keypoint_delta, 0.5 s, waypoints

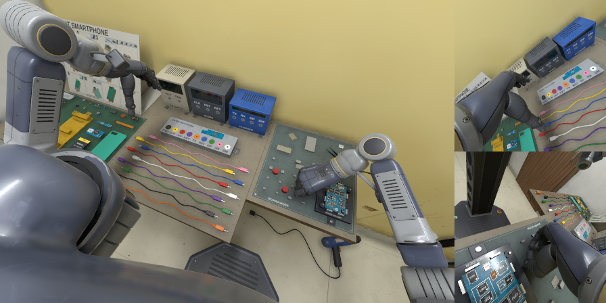R 248 563 213, -3 100 -1, -98 -3 -19, 0, tips 17 36 106, 19 55 108, 6 44 70, -10 40 61, -21 39 55. L -229 336 407, 0 100 0, -37 0 -93, 96, tips 15 12 123, 21 -106 124, 4 -106 125, -13 -107 122, -28 -104 102. Base. Camera 571, 0 83 56, 100 0 0

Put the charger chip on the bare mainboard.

R568482485498499494499499516t500503498i501496498m500500496r500501497l500501498 L500500499501500501501500501 B500500500
